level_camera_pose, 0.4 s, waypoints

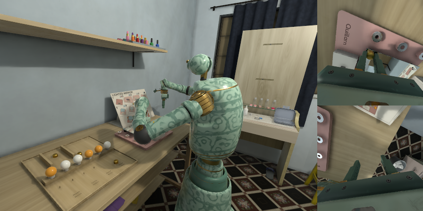R 61 356 1334, 0 100 1, 0 -1 100, 62. L -96 444 915, 0 100 0, -88 0 47, 21. Base. Camera 500, 1 26 97, 100 -5 0
R515589584500600501500499600062 L476611479500600500412500547021 B500500500

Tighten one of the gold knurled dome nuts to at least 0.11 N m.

R515589583 L476611478500600499420500559014
